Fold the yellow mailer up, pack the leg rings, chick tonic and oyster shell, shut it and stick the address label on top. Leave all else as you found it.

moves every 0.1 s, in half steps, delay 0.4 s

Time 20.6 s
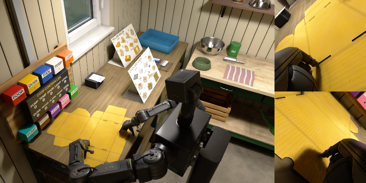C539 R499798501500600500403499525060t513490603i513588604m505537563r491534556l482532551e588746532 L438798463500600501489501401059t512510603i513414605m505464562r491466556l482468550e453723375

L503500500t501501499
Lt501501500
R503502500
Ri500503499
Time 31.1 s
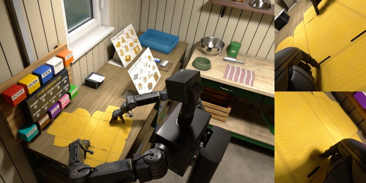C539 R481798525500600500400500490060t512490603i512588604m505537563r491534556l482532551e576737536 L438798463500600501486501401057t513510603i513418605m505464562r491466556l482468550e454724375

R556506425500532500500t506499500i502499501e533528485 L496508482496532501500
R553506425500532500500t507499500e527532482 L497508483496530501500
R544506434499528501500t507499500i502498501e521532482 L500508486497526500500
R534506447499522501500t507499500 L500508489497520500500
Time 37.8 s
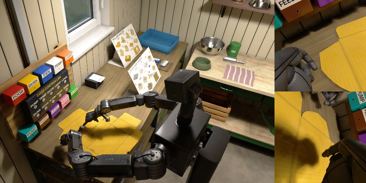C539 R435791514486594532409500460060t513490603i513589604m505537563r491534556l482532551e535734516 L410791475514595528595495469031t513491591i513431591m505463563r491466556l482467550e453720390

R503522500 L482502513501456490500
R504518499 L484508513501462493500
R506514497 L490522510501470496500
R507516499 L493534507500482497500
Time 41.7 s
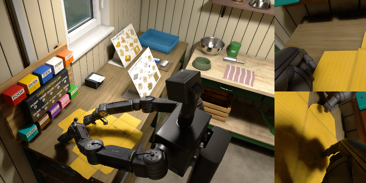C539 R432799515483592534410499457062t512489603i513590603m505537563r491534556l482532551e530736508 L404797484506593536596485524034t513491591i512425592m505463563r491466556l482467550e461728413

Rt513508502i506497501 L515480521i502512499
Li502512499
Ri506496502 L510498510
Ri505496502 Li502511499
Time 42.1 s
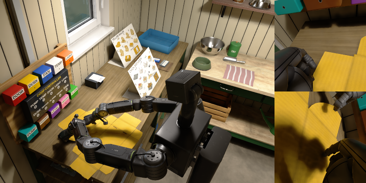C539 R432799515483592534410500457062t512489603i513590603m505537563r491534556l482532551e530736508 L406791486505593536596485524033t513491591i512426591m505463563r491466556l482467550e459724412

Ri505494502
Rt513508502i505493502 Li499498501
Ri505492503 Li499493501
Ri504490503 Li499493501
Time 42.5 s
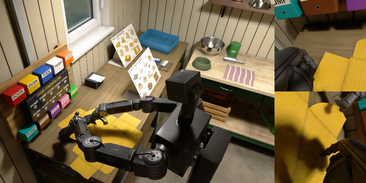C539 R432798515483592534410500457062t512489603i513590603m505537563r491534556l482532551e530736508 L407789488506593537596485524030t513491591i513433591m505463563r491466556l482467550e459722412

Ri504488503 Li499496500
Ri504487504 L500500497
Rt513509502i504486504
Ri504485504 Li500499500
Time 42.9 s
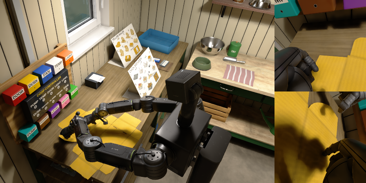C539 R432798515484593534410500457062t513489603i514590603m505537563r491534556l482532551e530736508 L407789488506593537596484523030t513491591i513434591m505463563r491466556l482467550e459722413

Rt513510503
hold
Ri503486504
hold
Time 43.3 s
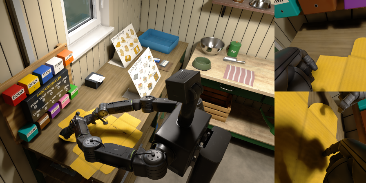C539 R432798515483593534410499457062t513488603i513589603m505537563r491534556l482532551e530736508 L407789488506593537596484523031t513491591i513431591m505463563r491466556l482467550e459722412

hold
Rt512511503
L499500499t500502501i500497503
L496502493t500507508i500492510
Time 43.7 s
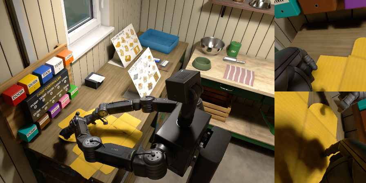C539 R432798515483593534410499457062t513489603i513589604m505537563r491534556l482532551e530736508 L407789488506593537596484523031t513491591i513430591m505463563r491466556l482467550e459722412

R508516500 L489502483t500511512i500487513
R508504500 L483502472503502497500t498516510i500485508
R510488499 L479500462507504496500t501513505
R517466494500498500500e518486535 L485498462516510490500
R528450486501494501500i502491502 L493492465526514486500t500503500
R561454471507486504500t501502500i499503499 L502490467531518483500
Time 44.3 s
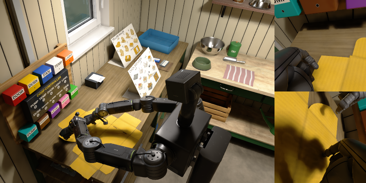C539 R432798515483593534410499457061t513489603i513589604m505537563r491534556l482532551e530736508 L406789487506593537596484523042t513497598i512421601m505463563r491466556l482467550e459722411

R595470454510478507500t491493498i497511497 L506486469535518482500t499501500
R621488443513470510500t489491498i497512497 L507488470536520479500
R631494439511468511500 L506488472536520479500
R632498437511466511500t496496499 L504492473536520479500e502520456
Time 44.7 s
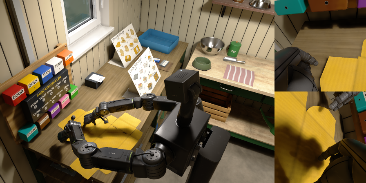C539 R433795515483593534410500456046t524498606i516576607m505537563r491534556l482532551e533735514 L403789481513590543596478517060t514510603i512411603m505463563r491466556l482467550e456722402

R632500437511466511500 L503492472537518480500
R632500437513466510500 L503492472537518480500
R632500437513466510500 L504492473535518482500
R629500437513468510500e592500525 L506494475534518483500
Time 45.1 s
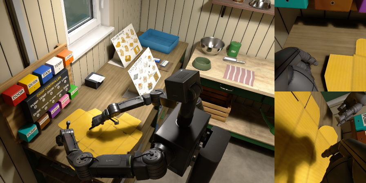C539 R450790507473589537418499443059t514491604i513588604m505537563r491534556l482532551e550737526 L405787477528577557594465501061t513511603i512411603m505463563r491466556l482467550e454725390

R622504442513468510500 L506502477531518483500
R595524454510476507500 L507518484524514487500
R564544471506484506500 L509532494516510493500
R533554485 L507538499
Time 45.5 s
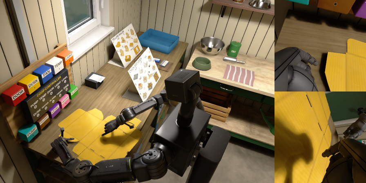C539 R471790496460584537430498428061t513490603i513589604m505537563r491534556l482532551e568739533 L405785473543560568588456483061t513511603i512411603m505463563r491466556l482467550e455729383

R516550493500496500500 L507534501
R506536497 L504520501500500500500
R503524497
R503518500 L503502500
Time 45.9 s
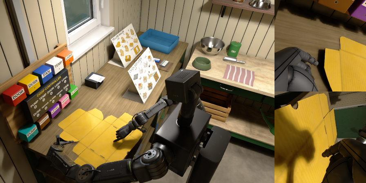C539 R487793488450579536442500419061t513490603i513589604m505537563r491534556l482532551e580741535 L406787470553545572583453469061t513511603i512411603m505463563r491466556l482467550e458736385

Ri503501500
Rt506501501i505501500
Rt507502501i506501500
Rt509502501i507502500
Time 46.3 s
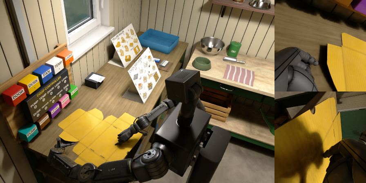C539 R489799487449579535443500418061t509489603i510588604m505537563r491534556l482532551e582744533 L407791470554544572582453467061t513511603i512411603m505463563r491466556l482467550e459738388

Ri508502500
Rt511503502i509502500
Rt511504502
Rt512504502i510503500 L500498503
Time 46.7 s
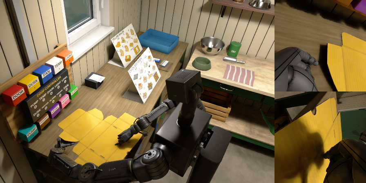C539 R489799487449578535443499418062t508488602i509587604m505537563r491534556l482532551e582744533 L407792470554544572582453468061t513511603i512411603m505463563r491466556l482467550e460739388

Rt512504502
Rt512504502i510503500
Rt513504502i510502500
Rt514504502i511502500
hold
Rt514504501
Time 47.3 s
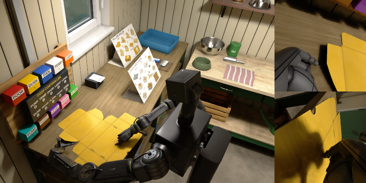C539 R489799487448578535443499418062t509488603i510588604m505537563r491534556l482532551e582744533 L407791471554544572582453468061t513511603i512411603m505463563r491466556l482467550e460738389

Rt514504502i511501501
Rt515504502
hold
Rt515505501i511500500
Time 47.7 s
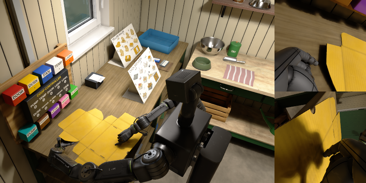C539 R489799487448578535443499418062t510489603i511590603m505537563r491534556l482532551e582744533 L407791471554544572582453468061t513511603i512411603m505463563r491466556l482467550e460738389

Rt515505501
Rt516505501
Rt517506501i511501500
Rt517506502
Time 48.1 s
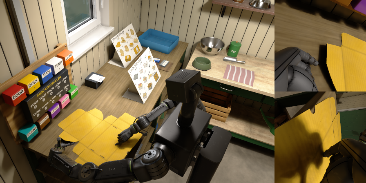C539 R489799487448578535443499418062t511489603i512589604m505537563r491534556l482532551e582744533 L407791471554544572582453468061t513511603i512411603m505463563r491466556l482467550e460738389

hold
Rt518507502
Rt517507502i511501500
hold
Rt516507502
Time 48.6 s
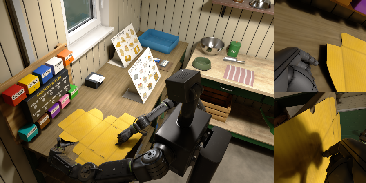C539 R489799487448578535443499418062t511488603i513589604m505537563r491534556l482532551e582744533 L407791471554544572582453468061t513511603i512411603m505463563r491466556l482467550e460738389

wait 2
Rt516508502
hold
Rt517508502 L507504507501500499500
L513510518506500497500
L522512531509502494500
L528508540514504492500
Rt518509502 L532498541518502490500
L532488538526498489500
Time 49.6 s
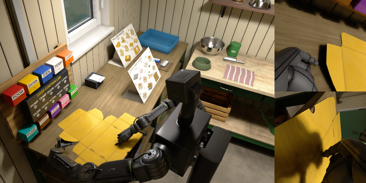C539 R489799487448578535443500418062t512489603i513589604m505537563r491534556l482532551e582744533 L407792471554544572582453467061t513511603i512411603m505463563r491466556l482467550e460739389

L529476527533492490500
Ri510501500 L527468519538488490500
Ri510501499 L525462503542488495500
L523460492544490496500i502501501
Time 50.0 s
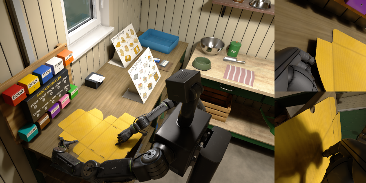C539 R489799487449578535443500418062t512489603i513589604m505537563r491534556l482532551e582744533 L411792478557535575579452462061t513511603i512411603m505463563r491466556l482467550e462741394

Ri510502499 L527456482542500503500e523536461
L530452473538512507500
Rt518510502i510503499 L534450469531524514500i502505502
L537454466522532520500i502507502
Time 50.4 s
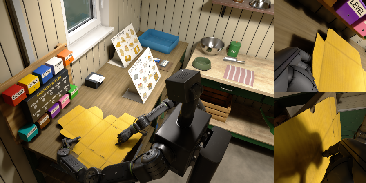C539 R489799487448578535443500418062t512489603i513589604m505537563r491534556l482532551e582744533 L416787481553515583580457457062t513511603i511409602m505463563r491466556l482467550e465747389

Rt519510501 L541462465514536526500i502508503
Ri511503498 L543468466508536528500i502510503
L543476469503536531500i501512504
Ri510504498 L540482475498536533500i500514504
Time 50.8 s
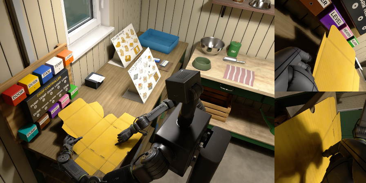C539 R489799487449578535443500418062t512489603i513589604m505537563r491534556l482532551e582744533 L420778476558501581578471445063t513511603i512406602m505463563r491466556l482467550e468752382

Ri510504498 L536490479494536534500i499514504
Rt519510502i510504498 L533496482491534534500i499514504
Rt518510502i510505498 L531500486488534534500i500513503
Rt519510502i510505498 L530502490488534534500i500511502
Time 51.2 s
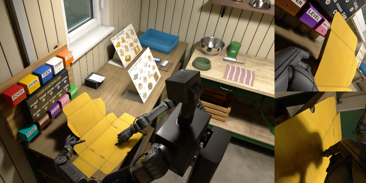C539 R489799487449578535444500417062t512489603i513590604m505537563r491534556l482532551e582743533 L427774470572509569569486429062t513511603i514409603m505463563r491466556l482467550e468751378

Rt520510502i510505498 L530504493488534534500
Rt519511502 L530508496490532535500
Ri510505498 L530512496490532535500
Ri509505498 L530514496491532537500
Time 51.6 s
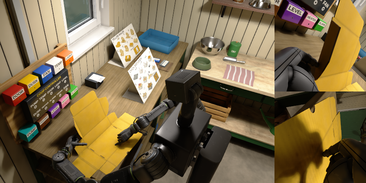C539 R489799487449578535444500417062t512489603i513590604m505537563r491534556l482532551e582743533 L432773466580527554557496418058t513511603i513417605m505463563r491466556l482467550e466748376

Ri509505498 L530516496491532537500i501503501
Ri509505497 L530520496494532537500
L530526493494532537500i501502501e493488501
Rt519510501 L533530490495532535500
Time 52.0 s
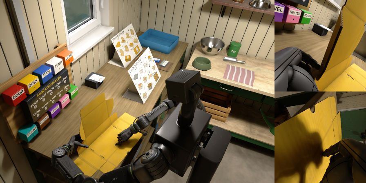C539 R489799487449578535443500418062t512490603i513590603m505537563r491534556l482532551e582744533 L436775464581545538542501409056t513511603i513422606m505463563r491466556l482467550e463745377

Ri508504498 L535536485496528532500i501502500
Rt520508501 L541540479497524528500
Ri507502499 L541540476497516523500i500502500
Rt520507501i506502499 L541538476497510514500
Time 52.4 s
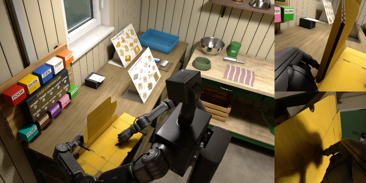C539 R489799487449578535444500417061t512491604i515592603m505537563r491534556l482532551e582743533 L441778463574563522524506403056t513511603i513421606m505463563r491466556l482467550e462743377

Ri505502499 L530528482497504508500
Rt519507501i505501499
Ri504501499 L506508497
Rt519506500i504501499
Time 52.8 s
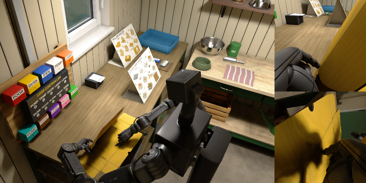C539 R489799487448578535444500417061t512491604i516593602m505537563r491534556l482532551e582743534 L447785460565575512511507401057t513511603i514420606m505463563r491466556l482467550e463744374

Ri503501499 L500502500
Ri503501499 L497500500i499502500
Ri503501499 L484490507500498494500
Rt519506501i503501499 L469476517502494487500
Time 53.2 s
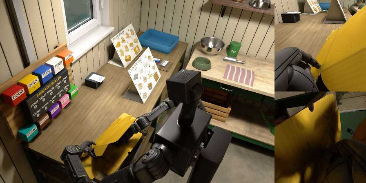C539 R489799487448578534444500417062t512491604i515592603m505537563r491534556l482532551e582743534 L450788458563577511509506401056t513511603i514420606m505463563r491466556l482467550e464745370

Rt517506501i503500499 L459464524503486477500
Rt516506501i502500499 L459462524503478472500
L463464517502472467500
Rt515506502 L467468512503470466500i500502501
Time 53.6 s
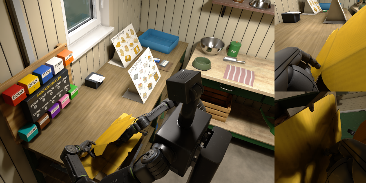C539 R489799487448578534445500417062t511490603i514592603m505537563r491534556l482532551e581743534 L449787458564576511510506401056t513511603i513421606m505463563r491466556l482467550e464745371

Rt514506502i502500500 L466470508505470465500i500502501
L465474507505470465500
Ri503500500 L460478508505472465500
L455482511504474468500i501501500
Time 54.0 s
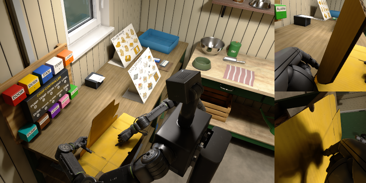C539 R489799487448578534445500417062t511490603i513592603m505537563r491534556l482532551e581743534 L443780462574564521523505403056t513511603i512421606m505463563r491466556l482467550e463744376

L455486514504478473500i501500500
R499516504i503499500 L453492515504482479500i501494499
Rt515506501i503499500 L453496501503488486500i500490498
Rt516506501i503499500 L451500481i500491498
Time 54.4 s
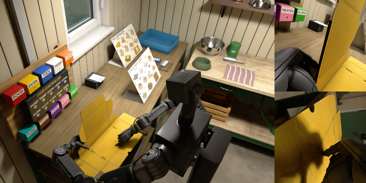C539 R489799487448578534444500417062t510490603i513592603m505537563r491534556l482532551e582743533 L437775464581548535540501408056t513511603i512422606m505463563r491466556l482467550e463745377

Ri503499500 L449500457i500494498
Ri503499500 L450502440
Rt516506502i503499500 L464502435496504507500
Rt514507502i503499500 L485504439491512514500e487476479
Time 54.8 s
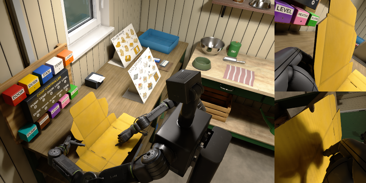C539 R489799487448578534444500417062t510489603i513591603m505537563r491534556l482532551e581743533 L429773466582537544548498412059t513511603i513415605m505463563r491466556l482467550e462744383

Ri503499500 L509504449486520523500e489480457
Rt512507502 L524506456483524528500e491480445
Ri503499500 L530508465484524527500e495484446
Ri503499500 L527508473487520521500
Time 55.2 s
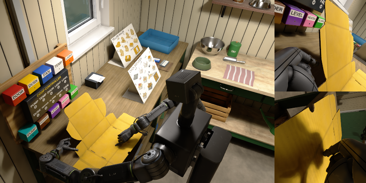C539 R489799487448578534445500417062t510489603i513591603m505537563r491534556l482532551e581743533 L421774456582538544548498412060t513511603i513413605m505463563r491466556l482467550e460740385

Rt511507502 L518506485
L509502492497506506500
Rt511508502i504499500
Ri504499500 L500500500
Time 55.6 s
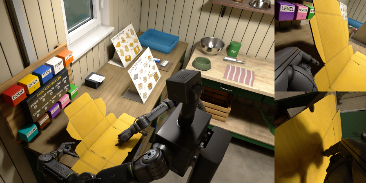C539 R489799487448578534444500417063t510489603i512591603m505537563r491534556l482532551e581743533 L425775448579553529537496407060t513511603i513414605m505463563r491466556l482467550e459737377

Ri504499500
Rt510509503i504499500
Ri504499500
Ri504499500
hold
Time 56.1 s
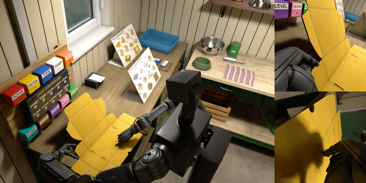C539 R489799487448578534444500417063t510489603i512591603m505537563r491534556l482532551e581744533 L426776447578557525533495406060t513511603i513414605m505463563r491466556l482467550e459736374

hold
hold
hold
Rt510509502i505499500
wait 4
Ri505498501
hold
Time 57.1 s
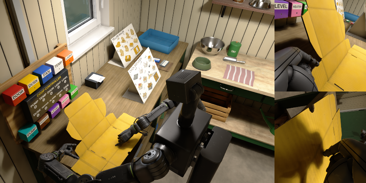C539 R489799487449579534444500417063t509489603i512591603m505537563r491534556l482532551e582744533 L426776447578557525533495406060t513511603i513414605m505463563r491466556l482467550e459736374

Rt509508502
Ri505497501
Ri505497501
Ri505497501
Ri505497501
Ri505497501
Ri505497501
Ri505496501
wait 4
R499500504t506511503i502494503 L507500499499504507500
R499486504499502499500t505512499i501489502 L514498497497508514500
R500470500496508499500t504515493i500486498 L528498495494514525500
R506462492492514500500t502514489i500488496 L540494492493518532500
R514466486483524500500t500508489i500490488 L548494489493522538500
R520480480477532500500t500503494i500496494 L550492488494522540500
